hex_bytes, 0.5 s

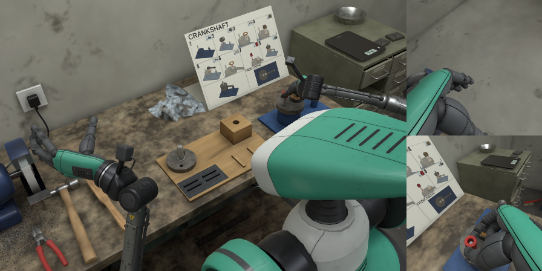R 259 793 1109, -49 76 42, 65 0 76, 7, tips 15 32 124, 15 63 125, 7 45 62, -10 43 56, -22 42 51. L -306 515 625, -36 -17 92, 92 11 38, 96, tips 15 12 123, 21 -106 124, 4 -106 125, -13 -107 122, -28 -104 102. Base. Camera 938, -2 66 75, 100 3 0

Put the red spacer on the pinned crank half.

798801878800800800FFF800800800800800800800800800800800800800800800800800800800800800000800800800800800800800800800800800800800800800800800800
